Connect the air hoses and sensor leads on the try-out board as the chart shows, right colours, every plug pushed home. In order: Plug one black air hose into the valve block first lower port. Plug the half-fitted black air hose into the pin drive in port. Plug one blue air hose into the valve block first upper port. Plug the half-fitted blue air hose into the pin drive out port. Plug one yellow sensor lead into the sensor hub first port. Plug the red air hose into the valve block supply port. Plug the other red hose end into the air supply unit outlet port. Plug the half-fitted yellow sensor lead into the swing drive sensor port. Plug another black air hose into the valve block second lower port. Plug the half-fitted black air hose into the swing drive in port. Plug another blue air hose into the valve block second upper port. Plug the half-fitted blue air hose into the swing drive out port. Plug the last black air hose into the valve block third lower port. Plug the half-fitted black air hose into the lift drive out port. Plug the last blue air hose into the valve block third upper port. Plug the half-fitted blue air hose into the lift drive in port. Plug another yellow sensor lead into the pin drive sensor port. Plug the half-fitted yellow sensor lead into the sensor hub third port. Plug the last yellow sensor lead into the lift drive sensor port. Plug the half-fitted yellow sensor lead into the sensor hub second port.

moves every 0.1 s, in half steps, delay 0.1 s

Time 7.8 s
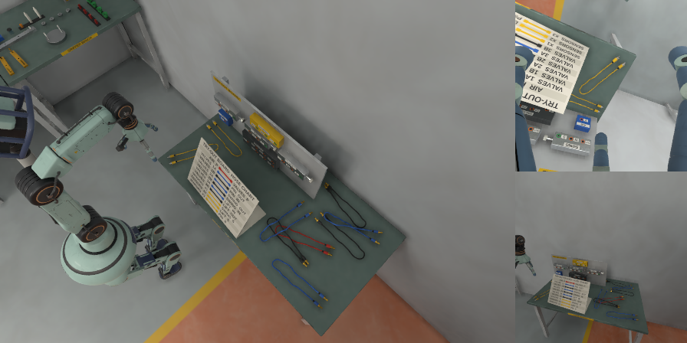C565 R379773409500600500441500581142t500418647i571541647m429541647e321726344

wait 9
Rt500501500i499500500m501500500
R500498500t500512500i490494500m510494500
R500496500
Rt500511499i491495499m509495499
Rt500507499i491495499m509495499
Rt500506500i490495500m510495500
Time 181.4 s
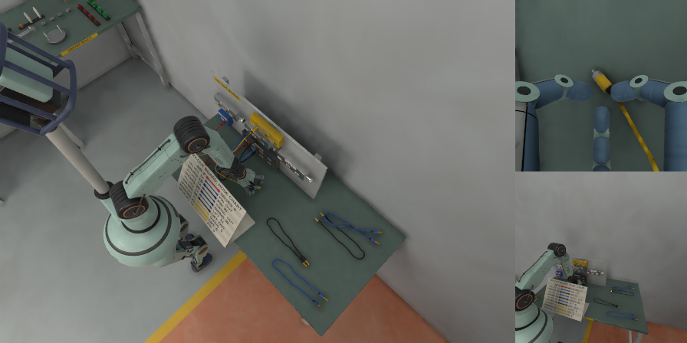C565 R488872403541591499411540479023t500481633i517510633m483510632e437732392

R502518499
R500518500
R500516500
R500510500
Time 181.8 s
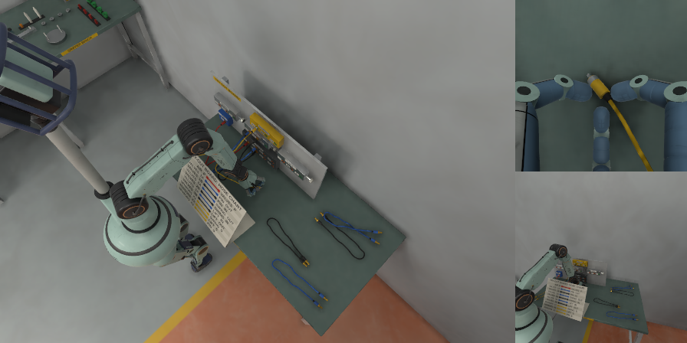C565 R488876403540592499410539479023t500481633i517510633m483510632e439735392

hold
hold
R500500500
hold
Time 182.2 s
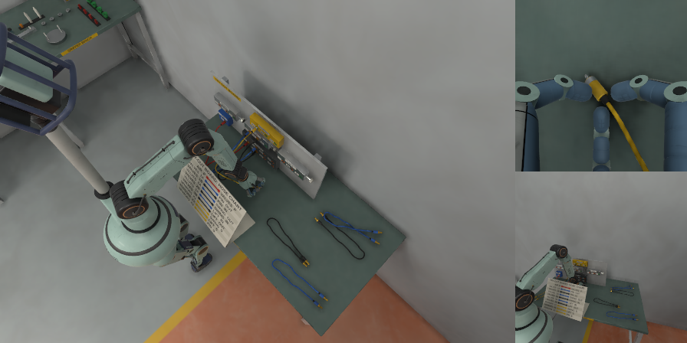C565 R488877402540592499410539479023t500481633i517510633m483510632e439735392

R502504501
R502506501t500505500i496497500m504497500
R502504501
Rt500505500i496497500
Rt500504500i495497500m504498500
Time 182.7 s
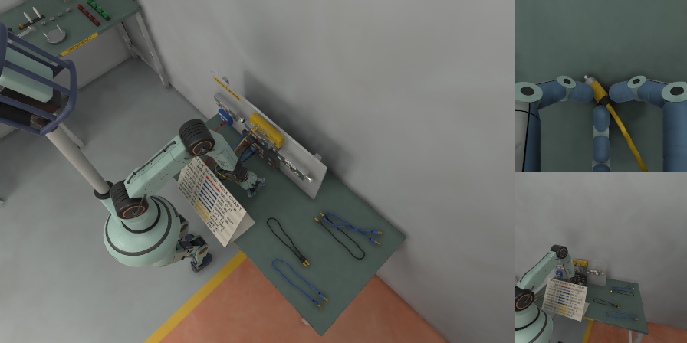C565 R488877403540592499410539479015t500485633i514508633m486508633e439736393

Rt500504500i495497500m504498500
Rt500504500i495497500m504498500
Rt500505500i495497500m504498500
Rt500501499i498499498m502499499
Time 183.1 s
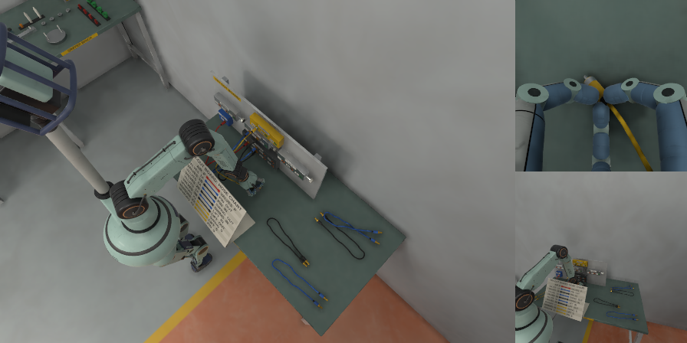C565 R488877403540592499410539479006t500489633i510505634m489506633e439736393

Rt500502497i495497495m505497495
Rt500502497i493497493m506496494
Rt500503498m507497495
R500498500i492497494m507497495
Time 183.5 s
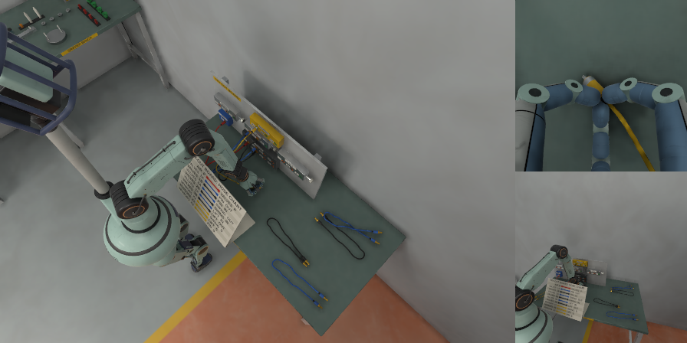C565 R488877403540592499410539479005t500491631i510504633m489505633e439736393

R498492499
R498486499m508497494
R499480502t500503498m507496495
R499474502m507497496
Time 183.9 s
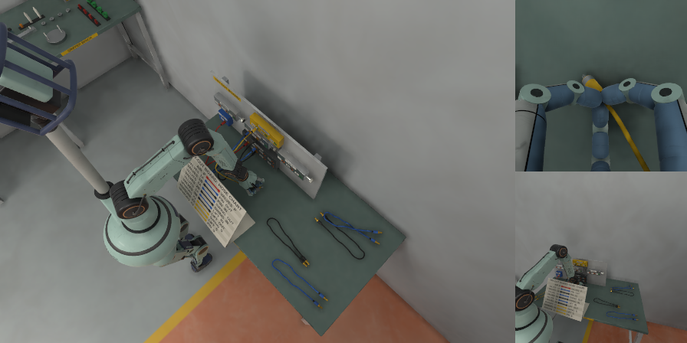C565 R488875403540592500410539479003t500492631i509504632m490505632e438734392

R500472500t500502499
R498482499
R500494500499500502500
Ri492497495
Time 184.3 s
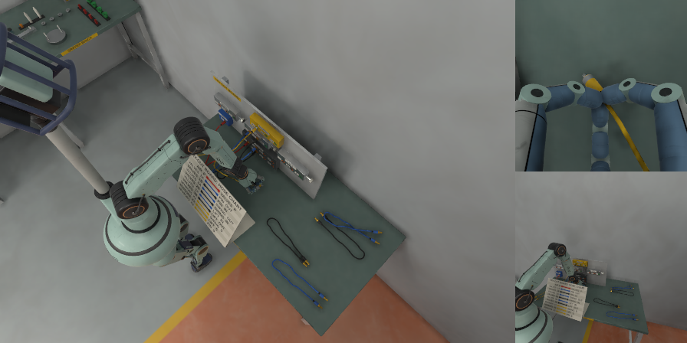C565 R488871403540592500410539479002t500493630i509504632m490504632e436730391

R500500500
hold
R501496498501500498500t500503499i491496494m509497494
R505478495500500494500t500505498i489495492m511495493
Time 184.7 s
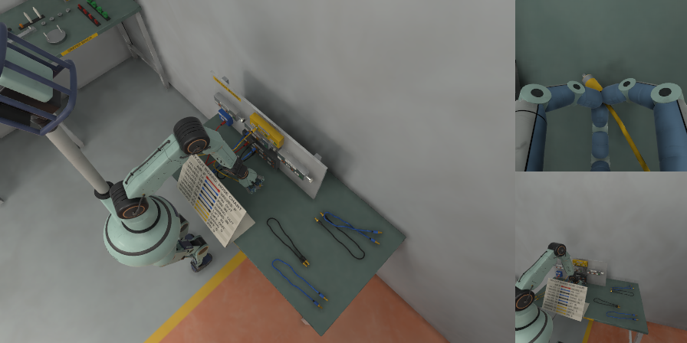C565 R488870403539592499410538479002t500493630i509504633m490504632e436730391

R508456492501502490500t500505497m511495492
R510432488502502484500t500505497i488495491
R510414486502500478500t500505497m512495491
R505402489503498476500
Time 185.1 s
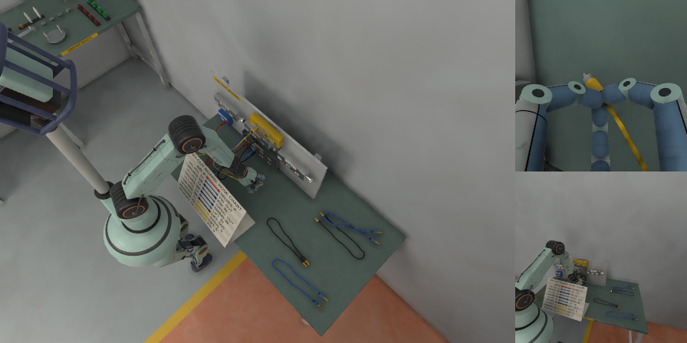C565 R490859401548588500414547480002t500494630i509504633m490504633e429721387

R499400496504496476500
R493398504505492474500
R487398511505488474500
R479398515504488476500
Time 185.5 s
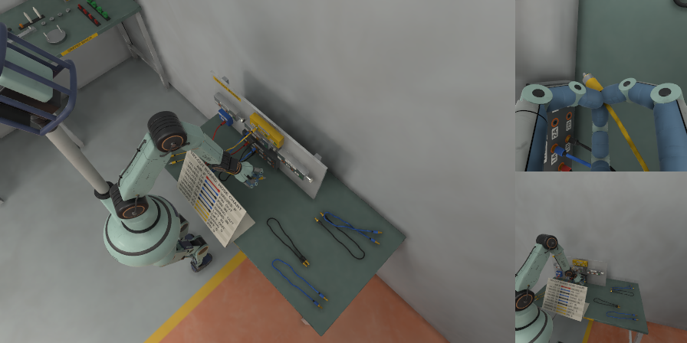C565 R490836401563577506425563478002t500494630i509504633m490504633e415707381

R476400518503488480500
R475402522503488482500
R475402524501488482500
R472406526500490484500
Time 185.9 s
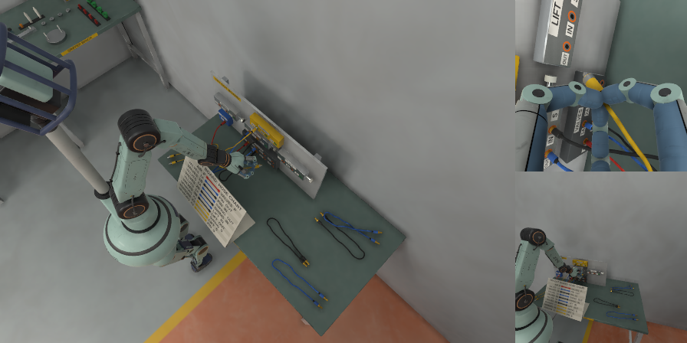C565 R485814405574566514438574473002t500494630i509504633m490504633e398696374

R469408531500492485500
R462412539501490488500
R456422548503488490500
R449436558502486494500
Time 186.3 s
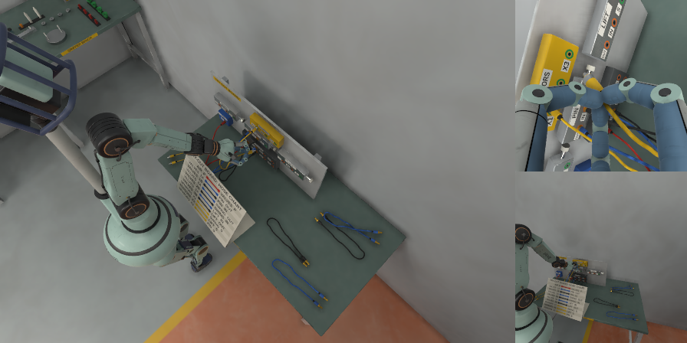C565 R478794413579558520449580470002t500494630i509504633m490504633e381691365

R442452569501484496500
R437476576502480501500
R436496580501478504500
R440518581500478506500
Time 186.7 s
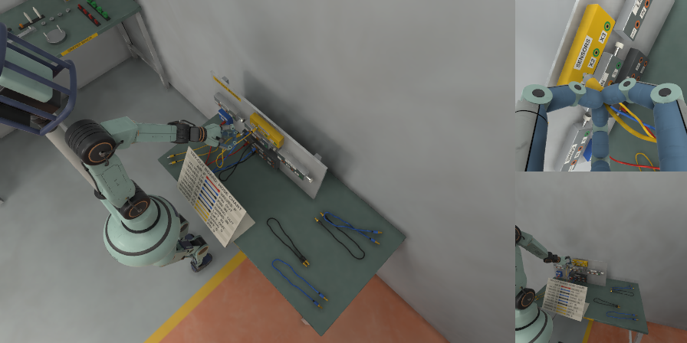C565 R463785431576557532455581463002t500494630i509504633m490504633e376690361

R444536582500478508500
R455552579498480508500
R465566575496482507500
R472576571494486507500
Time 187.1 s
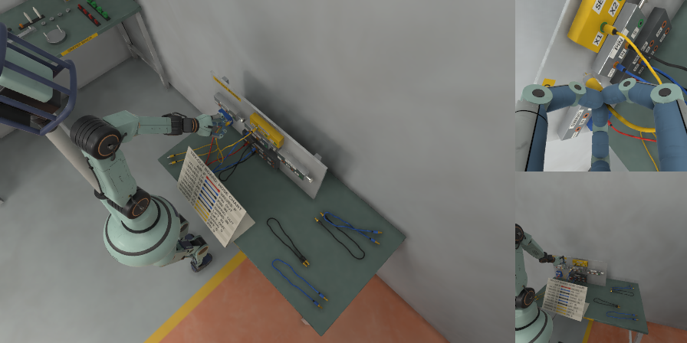C565 R453794446569561540456579456002t500494630i509504633m490504633e382692372

R480580565493488502500
R487582561491488495500
R495580555486490490500
R501574548481492485500
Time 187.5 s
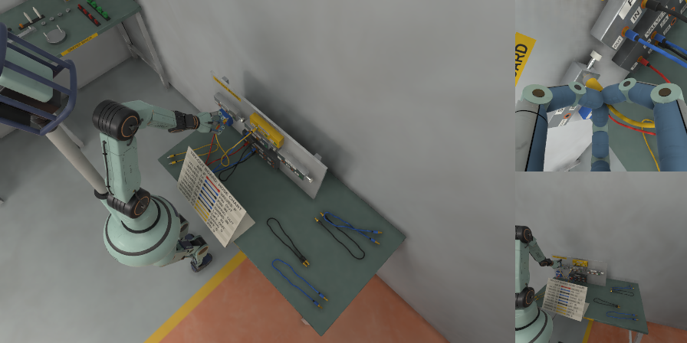C565 R449814461566563541462575446002t500494630i509504633m490504633e390700392

R505568541481494480500
R504556530481496480500
R504548522483496481500
R504536516486496484500
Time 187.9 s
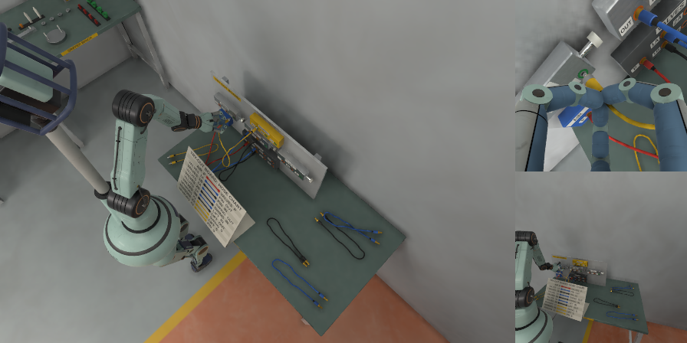C565 R450825468573559535474571435002t500494630i509504633m490504633e393711409

R503528511487498486500
R500518508490498491500
R499512504495500495500
hold
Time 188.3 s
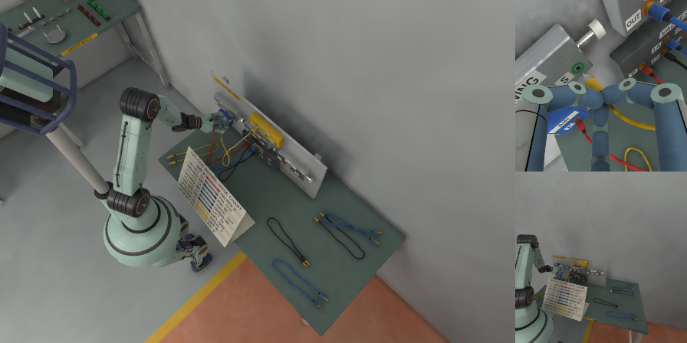C565 R451831470577555532481567429002t500494630i509504633m490504633e393717415

hold
hold
R500500500
hold
R505500505
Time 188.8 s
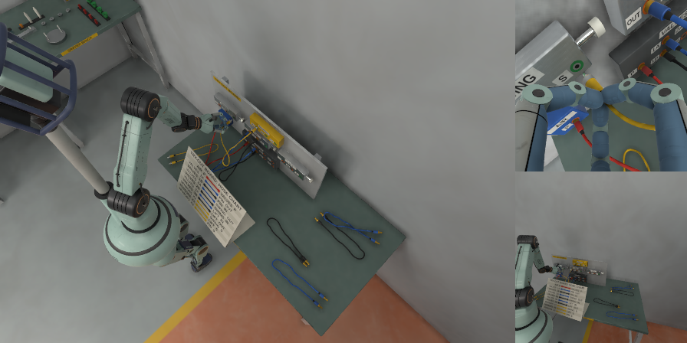C565 R451831470578555531481567429002t500494630i509504633m490504633e393717415

R508500508504500499500
R509502511506500500500
R508502510506500500500
hold
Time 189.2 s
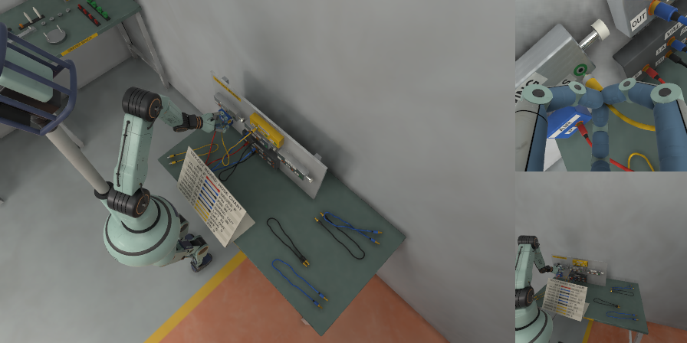C565 R453831472578553533481570431002t500494630i509504633m490504633e394718416

R501500502
hold
hold
R501498498500502500500
R502498501
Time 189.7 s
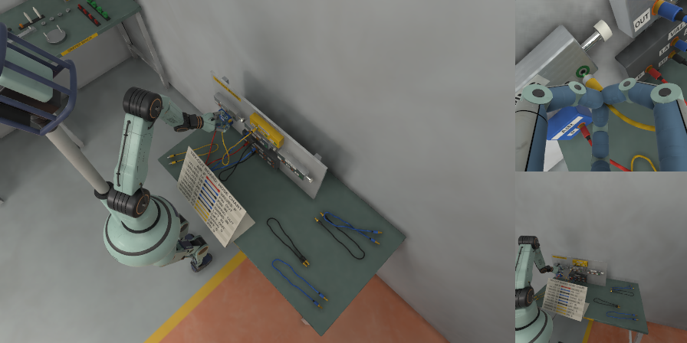C565 R453831472578553533481570431002t500494630i509504633m490504633e394718416

R503498503
R507500506
R509500507
R508500508
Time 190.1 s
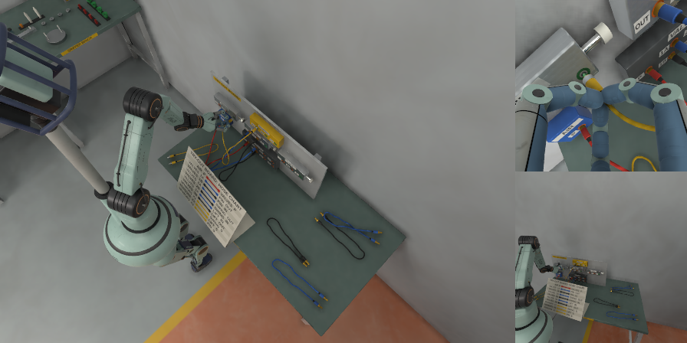C565 R454831473578553533481570431002t500494630i509504633m490505633e395719416

R509498511
R513498512
R515500514
R514500516
